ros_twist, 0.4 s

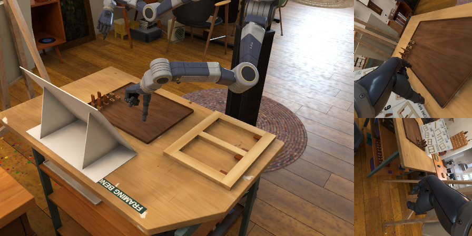R 439 -623 101, 28 -13 -95, 43 90 1, 11, tips 15 28 124, 15 65 125, 7 43 74, -10 40 66, -21 39 60. L 614 172 101, 25 1 -97, -2 100 1, 67, tips 15 9 124, 15 -103 125, 6 -44 74, -9 -40 66, -22 -39 59. Base. Camera 1041 1119 778, -45 -70 -56, -85 52 3

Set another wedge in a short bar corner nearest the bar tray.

right_twist: {linear: {x: 0.000, y: 0.012, z: 0.005}, angular: {x: -0.01, y: 0.00, z: 0.00}}
right_gripper: {position: 0.011}
right_thumb: {thumb_x: 0.000, thumb_y: 0.000, thumb_z: 0.000}
right_index: {index_x: 0.000, index_y: 0.000, index_z: 0.000}
right_middle: {middle_x: 0.000, middle_y: 0.000, middle_z: 0.000}
right_ring: {ring_x: 0.000, ring_y: 0.000, ring_z: 0.000}
right_little: {little_x: 0.000, little_y: 0.000, little_z: 0.000}
left_twist: {linear: {x: 0.002, y: 0.008, z: -0.004}, angular: {x: -0.01, y: 0.00, z: 0.00}}
left_gripper: {position: 0.067}
left_thumb: {thumb_x: 0.000, thumb_y: 0.000, thumb_z: 0.000}
left_index: {index_x: 0.000, index_y: 0.000, index_z: 0.000}
left_middle: {middle_x: 0.000, middle_y: 0.000, middle_z: 0.000}
left_ring: {ring_x: 0.000, ring_y: 0.000, ring_z: 0.000}
left_little: {little_x: 0.000, little_y: 0.000, little_z: 0.000}
cmd_vel: {linear: {x: 0.012, y: 0.018}, angular: {z: -0.019}}
